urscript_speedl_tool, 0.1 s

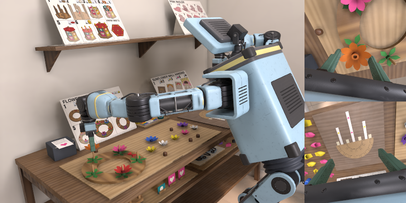R 429 315 1733, 0 100 0, -69 0 -72, 110. L -315 498 1143, 0 100 0, 29 0 -96, 68. Base. Camera 600, -2 26 97, 100 6 0

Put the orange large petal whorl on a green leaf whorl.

speedl(in_tool([0.000, 0.000, 0.000, 0.00, 0.00, 0.00]), a=5) # right
rq_move(0) # right
speedl(in_tool([0.003, -0.004, 0.020, 0.00, 0.00, 0.00]), a=5) # left
rq_move(125) # left
set_base([0.000, 0.000, 0.00])
